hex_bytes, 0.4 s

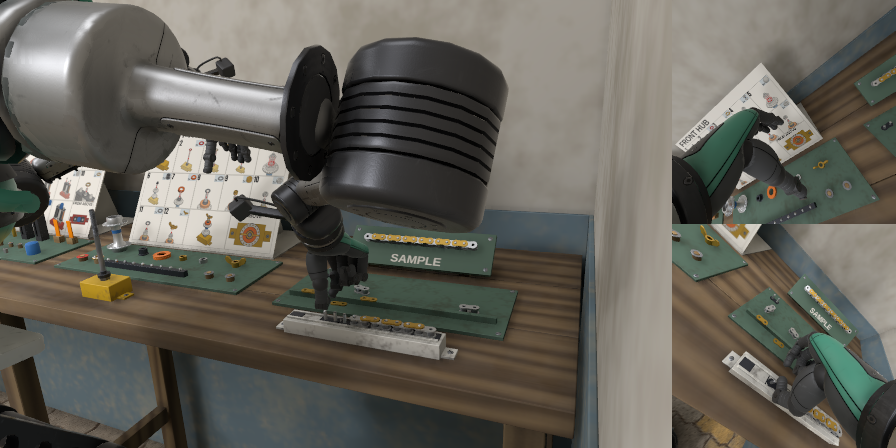R -26 328 710, 0 100 0, 32 0 95, 8, tips 17 31 107, 18 63 108, 6 44 71, -10 41 61, -21 40 56. L -218 147 989, 0 100 0, -43 0 -90, 96, tips 15 12 123, 21 -106 124, 4 -106 125, -13 -107 122, -28 -104 102. Base. Camera 370, -2 28 96, 100 6 0

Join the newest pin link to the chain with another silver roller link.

93FB3B80680180A22AEAA8008008008008008008047F981A8018008227FC7FF80F800800800800800800000800800800800800800800800800800800800800800800800800800
